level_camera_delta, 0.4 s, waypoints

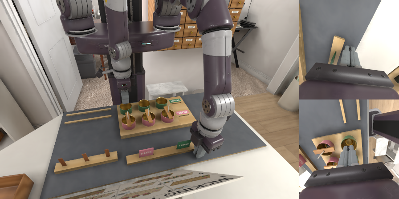R -100 418 526, 0 100 0, -24 0 97, 6. L 183 483 311, -1 100 0, 40 1 -91, 6. Base. Camera 513, 1 62 79, 100 -1 0

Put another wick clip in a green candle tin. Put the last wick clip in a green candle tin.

R499504499500500500499 L500500500500500500499 B500500500
